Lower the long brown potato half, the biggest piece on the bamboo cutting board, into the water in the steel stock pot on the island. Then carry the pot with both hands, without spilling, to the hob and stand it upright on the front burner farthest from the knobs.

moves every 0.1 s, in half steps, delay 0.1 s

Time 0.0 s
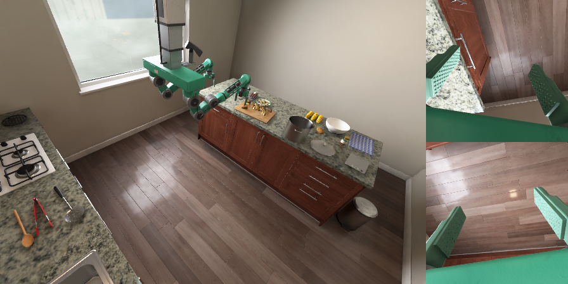C541 R592718653499600509577506436104e518695605 L512720731510599495405508469104e432695688

hold
B502497504
B507488514
B514475528
B521463541
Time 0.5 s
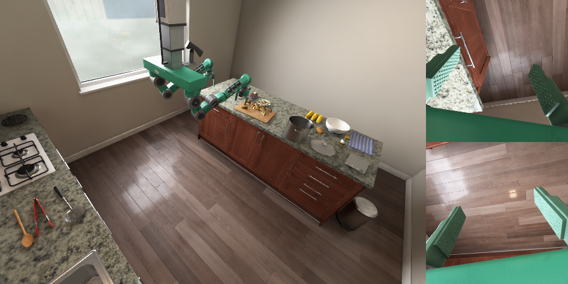C541 R594719657499600509579506438104e520695606 L512720732510599495406508466104e433695688

B527455551
B531449558
B533447560
B533447561
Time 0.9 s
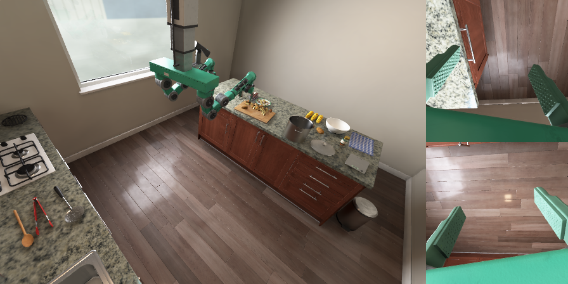C541 R609718677498600508587506451104e541695615 L517720740511599497412508453104e444695684

B530451556
B526457549
B520466539
B513478526
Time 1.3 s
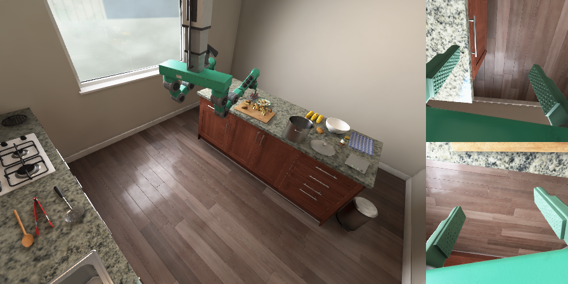C541 R622718701497600508594506465104e565695629 L521720748511599498421508439104e458695681

B505491511
hold
hold
hold
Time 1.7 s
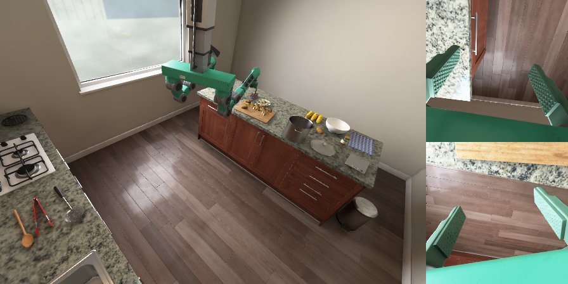C541 R623719706496600508595506468104e571695634 L521720750511599499423508437104e462695681

hold
hold
hold
R500508507498504499500 L498502503503514499500
R503516514498508496500 L495504504508530498500
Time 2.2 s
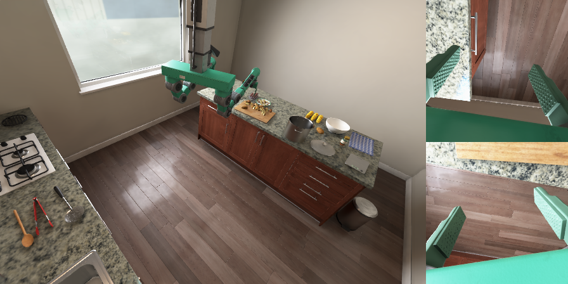C541 R623718706496600508595506468104e571695634 L521720750511599499423508437104e461695681

R504526524495514492500 L493508507513550498500
R505530526493518489500 L489512510515566498500
R506534529494520487500e498518515 L490512513519578500500e491528495
R506532529495522485500e491506506 L490510513522584502500e488522488
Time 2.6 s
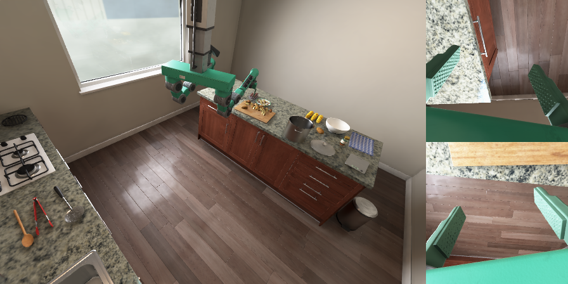C541 R624723710502600504591500460104e571699638 L519722751513599503407513467104e461700681

R507532528497522486500e491498506 L491510511524584503500e492528490
R508530526498522485469 L491512511524586503460
R508530526498524485500 L494508510525586506460
R506528525501524484500 L494506510525586509460
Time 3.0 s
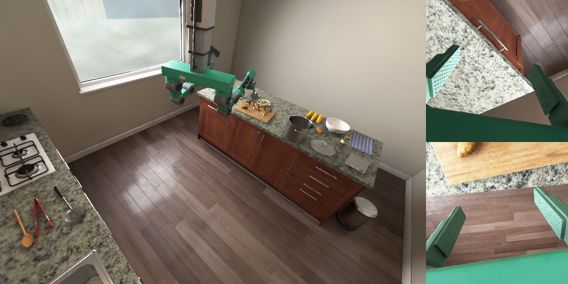C541 R625730715512599500583490446104e569700641 L517724753516598511405512529104e459707679

R509528524502522485500 L494510510527584510500
R508526521503520483500 L494510510528584512500
R507526523503520483500 L494510510528584515460
R506526525506520483500 L494508510530584516460
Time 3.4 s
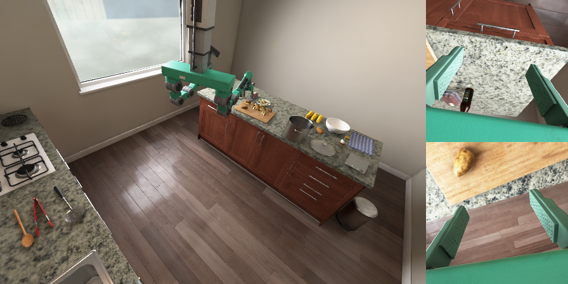C541 R627736720523597498572481433087e568705644 L516726756518596519439496579090e458716678

R507526523508520484500 L492508509529584518460
R505526522508520484500 L493506507531582519460
R507526523509520485500 L494508510531582522460
R506526525510518483500 L494508510530580523465
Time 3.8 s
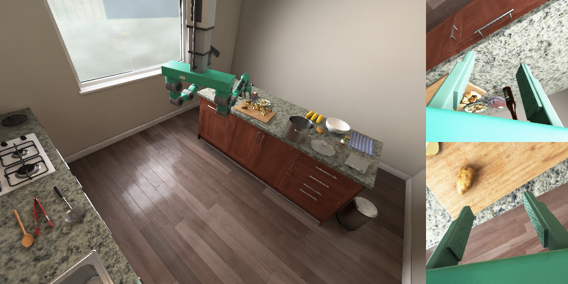C541 R628741725534594498558477422073e566711646 L515727758521594528496472596057e458724678

R506526525512518484500 L494508510533580527500
R506526525514518485500 L494508510534578528500
R506526525516516486500 L494508510533576530500
R506528525517516484500 L494506510532576532500
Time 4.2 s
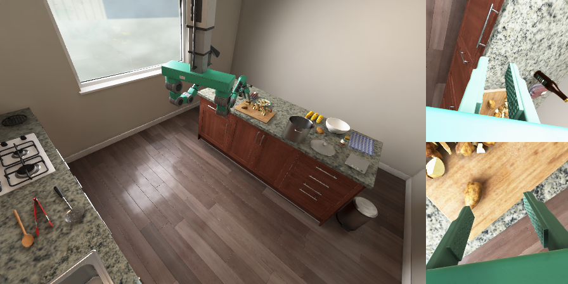C541 R629747731545590500544478413073e563716648 L513729760523590537554456572022e457732676

R505530526517516484500 L491508511535576535500
R505530526517514487500 L491510511535574538500
R506532529519514488500 L491510511535572538500
R507532530520514486500 L493508512534570540500
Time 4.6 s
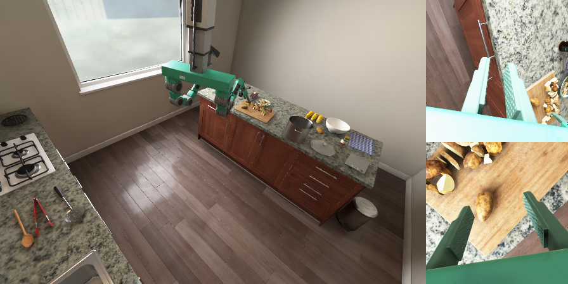C541 R630753736554584505532485406073e561722648 L511731762524585546590463521022e455739674

R504534531519512488500 L491510511533566539500
R504532528517510492500 L492510509528556534500
R504524521513506494500 L493508507521542527500
R502516515510504495500 L497504505515526518500
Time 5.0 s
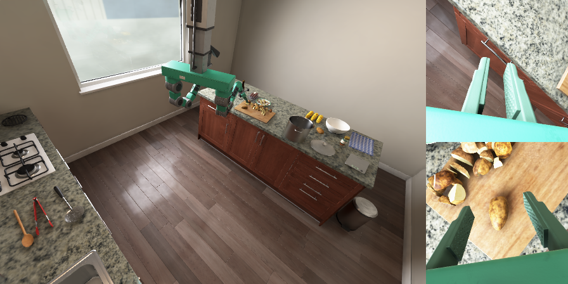C541 R632760742561579511522496403073e560726649 L510733764525580554595490471022e453744671

L499502502506512509500
L500502500
R500500500
L500498500500500500500
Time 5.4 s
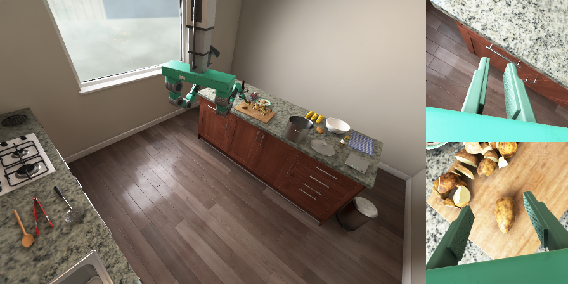C541 R632762744563577513520500402073e559728648 L509733765525579556591500459022e452745671

R500504500
R506516499 L500500500
R508530498
R511546497500502500500
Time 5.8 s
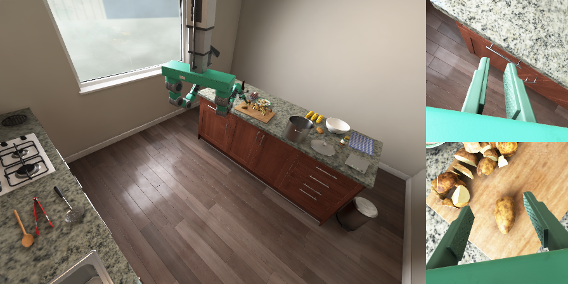C541 R632764744563577513520500402073e560728648 L509733765525579556591500459022e452745671

R511554497
R508562498500502500500
R504560500
R500548500
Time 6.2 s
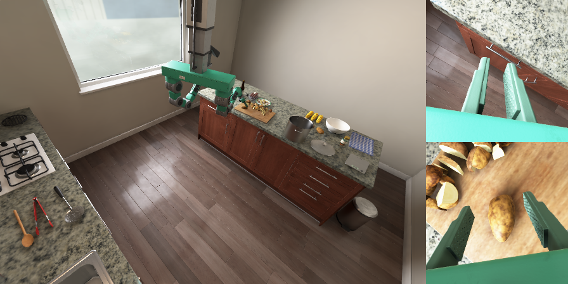C541 R634776744563577512519500402073e560730648 L509733765525579556591500459022e452745671

R500536500
R500520500
hold
hold
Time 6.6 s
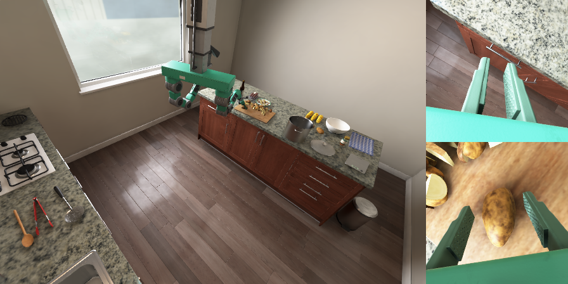C541 R635782744563577512519500402073e560732648 L509733765525579556591500459022e452745671

R500500500500500500467
hold
hold
hold
hold
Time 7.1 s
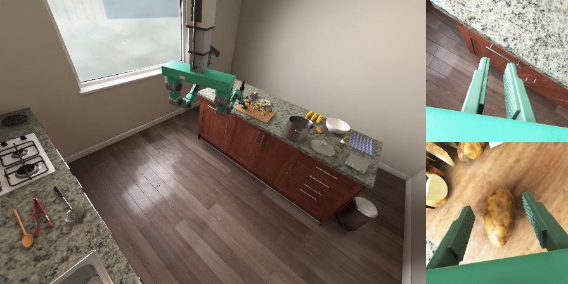C541 R635782744563577512519500402067e560732648 L509733765525579556591500459022e452745671

hold
hold
hold
hold
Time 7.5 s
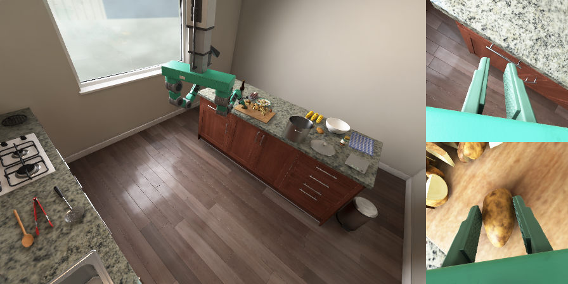C541 R635782744563577512519500402045e560732648 L509733765525579556591500459022e452745671

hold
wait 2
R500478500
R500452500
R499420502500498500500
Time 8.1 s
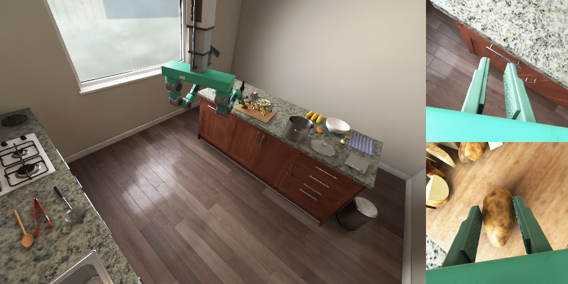C541 R634780744563577512519500402045e560732648 L509733765525579556591500459022e452745671

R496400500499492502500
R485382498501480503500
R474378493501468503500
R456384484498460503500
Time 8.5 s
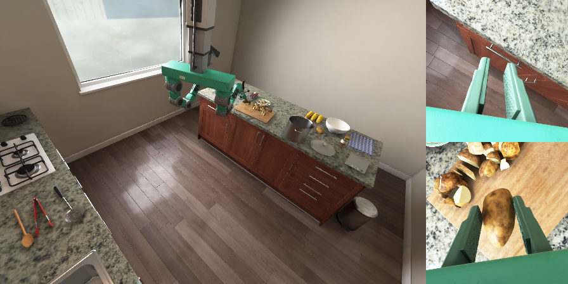C541 R632758744561577519529501404042e560729647 L509733765525579556591500459022e452745671

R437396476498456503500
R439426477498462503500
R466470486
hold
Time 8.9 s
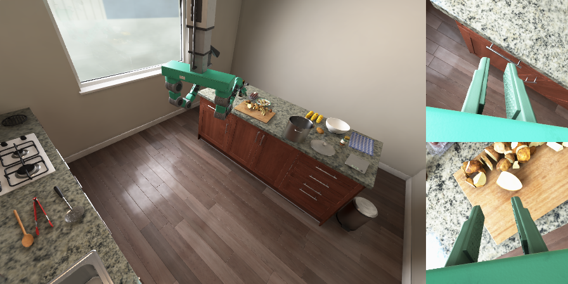C541 R621739739552578534554500416040e557730639 L509733765525579556591500459022e452745671

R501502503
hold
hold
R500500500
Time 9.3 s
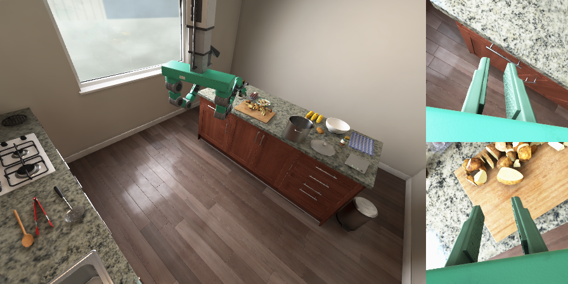C541 R621739739552579533554500416040e557730639 L509733765525579556591500459022e452745671

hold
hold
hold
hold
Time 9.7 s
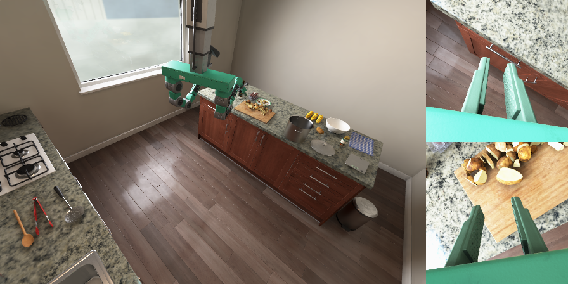C541 R621739739552579533554500416040e557729639 L509733765525579556591500459022e452745671

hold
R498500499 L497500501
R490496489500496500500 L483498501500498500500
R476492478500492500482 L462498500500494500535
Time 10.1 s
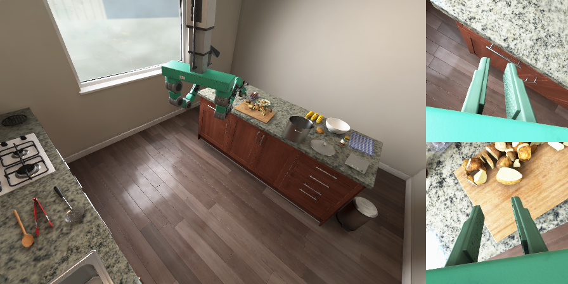C541 R621739739552579533554500416040e557730639 L509733765525579556591500459022e452745671

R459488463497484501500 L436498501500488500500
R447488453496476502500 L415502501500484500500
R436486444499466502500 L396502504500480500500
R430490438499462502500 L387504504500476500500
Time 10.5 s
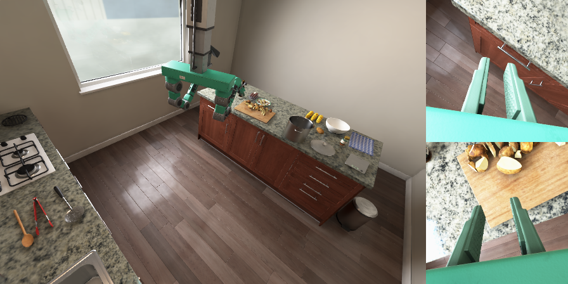C541 R612736731546579539565500424034e554733631 L495733765520579558595500468024e448747669

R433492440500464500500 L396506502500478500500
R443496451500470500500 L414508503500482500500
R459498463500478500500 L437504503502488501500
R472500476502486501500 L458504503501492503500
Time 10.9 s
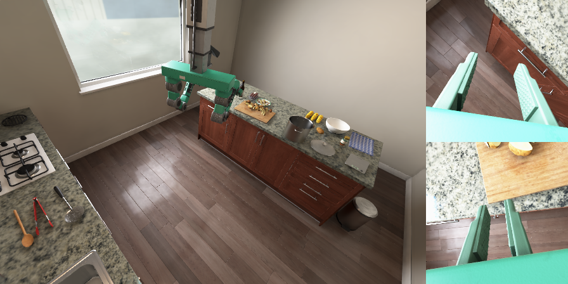C541 R599735720536579550581500442022e548738617 L474734766512579560598499482057e441749665

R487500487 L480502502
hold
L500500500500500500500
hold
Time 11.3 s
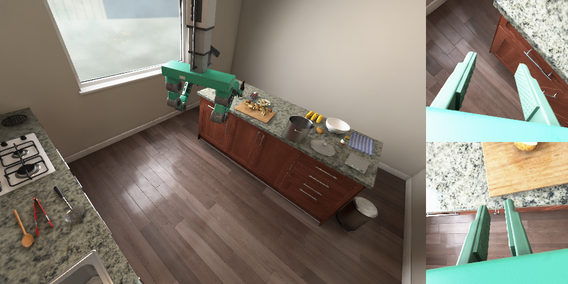C541 R596735717533579552584501445022e547739612 L470735766510579561599500484057e440750664

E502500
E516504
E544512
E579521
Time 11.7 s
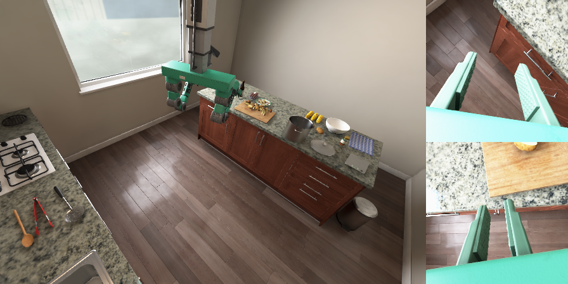C541 R596735717533579552584501445022e547739613 L470735766510579561599500484057e439750663

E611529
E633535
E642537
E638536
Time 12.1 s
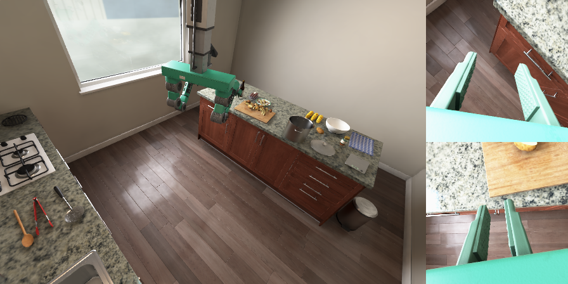C541 R596735717533579552584501445022e547739613 L470735766510579561599500484057e439750663

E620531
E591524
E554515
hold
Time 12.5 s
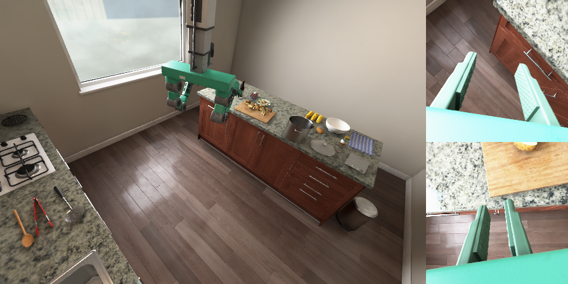C541 R596735717533579552584501445022e547739613 L470735766510579561599500484057e439750663

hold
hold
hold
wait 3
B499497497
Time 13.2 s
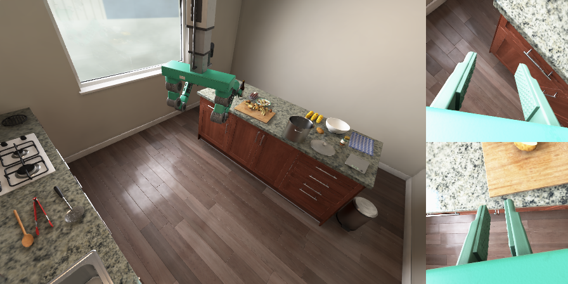C541 R596735717533579552584501445022e547739613 L470735766510579561599500484057e439750663

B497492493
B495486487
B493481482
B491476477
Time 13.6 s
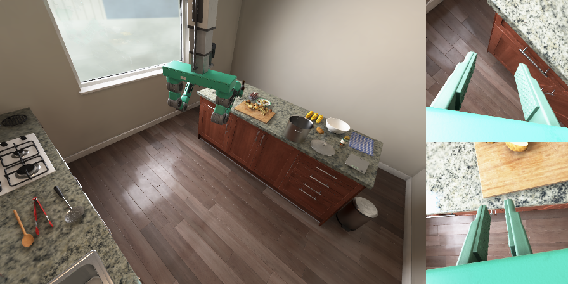C541 R602735712535579551582501443022e549739609 L477735764511579560598500481057e443750662

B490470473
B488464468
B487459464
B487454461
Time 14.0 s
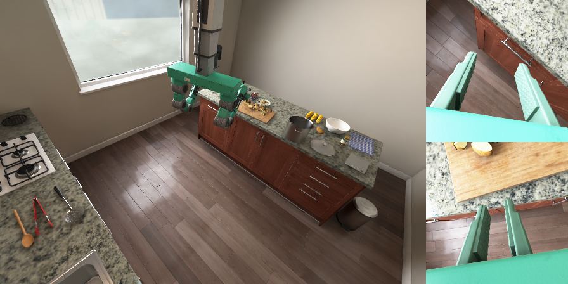C541 R620735692539579548577501436022e558739596 L500735755516579559596500473057e456750657

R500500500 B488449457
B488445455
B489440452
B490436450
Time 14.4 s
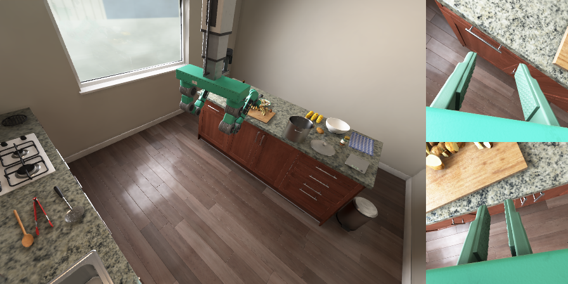C541 R647735661544579543569501427022e572739574 L536735738524579557592500461057e479750647

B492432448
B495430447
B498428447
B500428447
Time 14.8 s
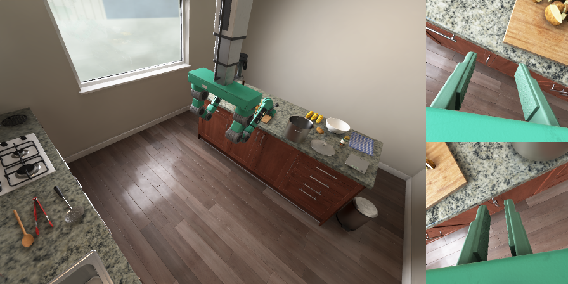C541 R678735620550579535557501418022e590739546 L580735714532579552585500448057e508750632

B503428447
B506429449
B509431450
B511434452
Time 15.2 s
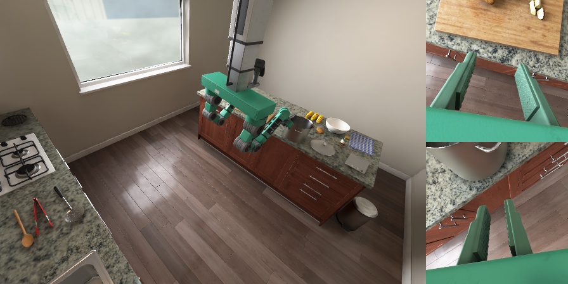C541 R706735578555579527543501410022e607739517 L624735685540579547576500435057e541750615

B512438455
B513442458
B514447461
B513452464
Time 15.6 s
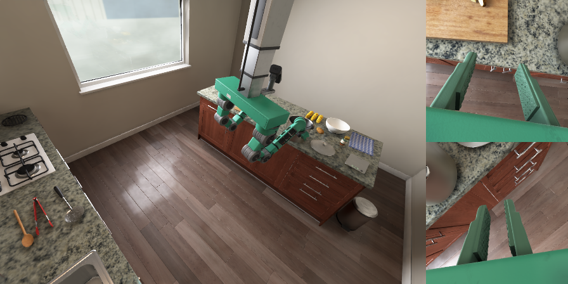C541 R728735540558579520531501405022e622739493 L661735657546579541567500426057e569750598

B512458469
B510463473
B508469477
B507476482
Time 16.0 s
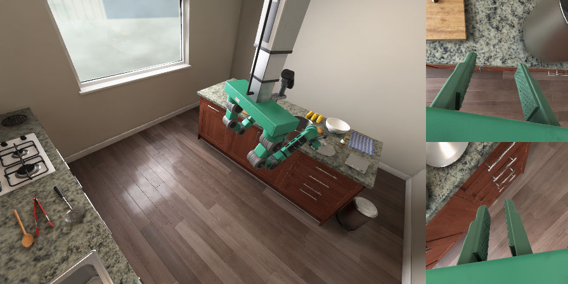C541 R741735514560579514522501403022e632739475 L684735637549579537560500420057e589750585

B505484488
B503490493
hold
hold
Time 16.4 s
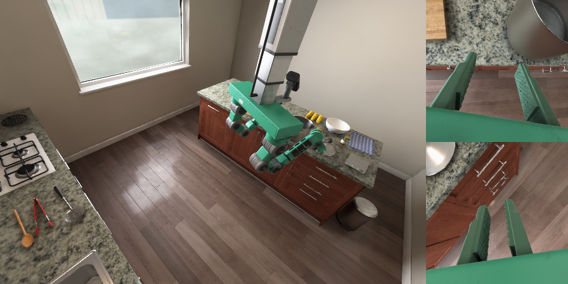C541 R745735504560579512519501402022e635739467 L692735629550579535557500418057e597750579

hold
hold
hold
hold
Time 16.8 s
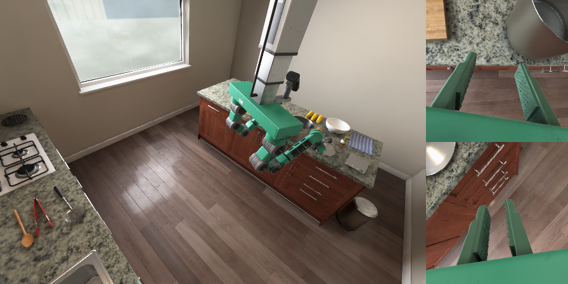C541 R745735505560579512519501402022e635739467 L692735629550579535557500418057e597750579

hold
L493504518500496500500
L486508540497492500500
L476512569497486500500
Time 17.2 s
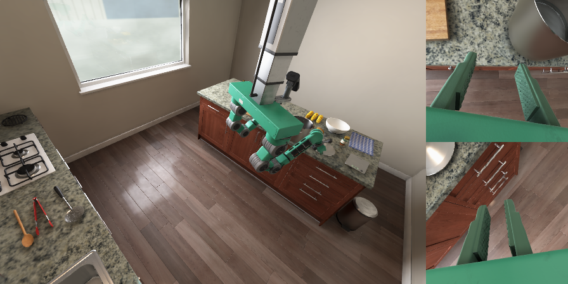C541 R745735505560579512519501402022e635739467 L691735631550579536559500419057e597750579

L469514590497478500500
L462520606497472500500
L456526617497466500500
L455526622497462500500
